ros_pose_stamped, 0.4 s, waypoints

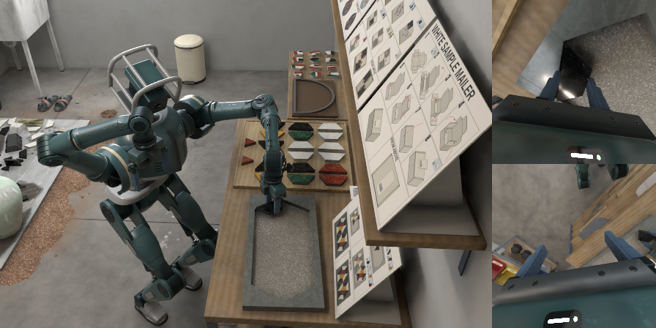R 320 -266 1161, 0 0 -100, 0 100 0, 110. L 528 95 882, 0 0 -100, 90 -44 0, 48. Base. Camera 1292 -1025 2130, -49 62 -61, 80 60 -3
right_pose: {position: {x: 0.3203, y: -0.2660, z: 1.1607}, orientation: {x: 0.000, y: -1.000, z: 0.000, w: 0.000}}
right_gripper: {position: 0.1100}
left_pose: {position: {x: 0.5280, y: 0.0953, z: 0.8817}, orientation: {x: -0.847, y: -0.531, z: 0.000, w: 0.001}}
left_gripper: {position: 0.0485}
base: {forward: 0.0000, left: 0.0000, turn_left: 0.000}

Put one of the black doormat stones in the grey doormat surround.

right_pose: {position: {x: 0.3202, y: -0.2660, z: 1.1607}, orientation: {x: 0.000, y: -1.000, z: 0.000, w: 0.000}}
left_pose: {position: {x: 0.5234, y: 0.0960, z: 0.8787}, orientation: {x: -0.847, y: -0.531, z: 0.000, w: 0.002}}
left_gripper: {position: 0.0389}
base: {forward: 0.0000, left: -0.0001, turn_left: 0.000}
